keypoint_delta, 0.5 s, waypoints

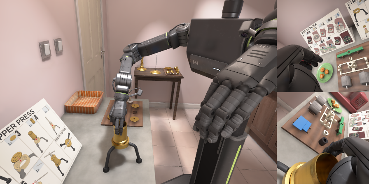R -57 422 583, 0 100 3, -14 3 -99, 62, tips 12 2 104, 20 77 105, 6 78 105, -8 34 53, -18 33 48. L 139 135 214, 0 100 0, 91 0 42, 81, tips 13 10 103, 18 -89 104, 3 -90 105, -11 -90 102, -24 -88 86. Base. Camera 599, 2 40 92, 100 -4 0

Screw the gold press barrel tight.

R497496502425502454571498531t501505500i500499500m500498500r500500501l501500502 L500501499500499500500499500 B500500500
